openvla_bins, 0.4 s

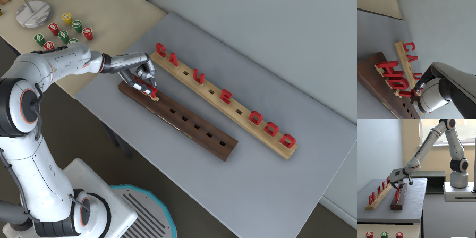R -102 -122 1070, 55 66 51, 61 -74 29, 0, tips 21 50 176, 23 77 178, 9 64 89, -15 61 79, -31 59 72. Base. Camera 1035, -2 -43 -90

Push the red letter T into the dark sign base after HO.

128 132 136 128 128 128 0 128 128 128 128 128 128 128 128 128 128 128 128 128 128 128 128 128 128
